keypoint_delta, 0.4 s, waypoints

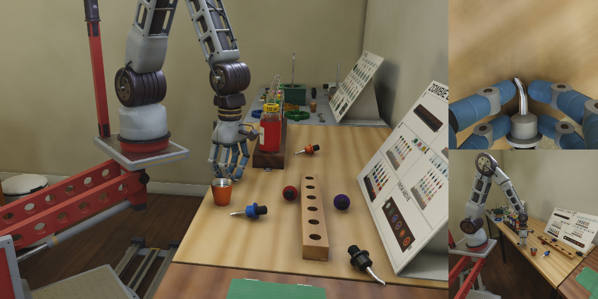R 12 380 945, 0 100 1, -68 0 -73, 10, tips 19 -14 145, 18 12 144, -18 19 146, -18 -18 146. Base. Camera 400, 0 31 95, 100 1 0

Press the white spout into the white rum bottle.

R500473504493501491507501505t500506497i500492497m500484494r500516493 B500500500
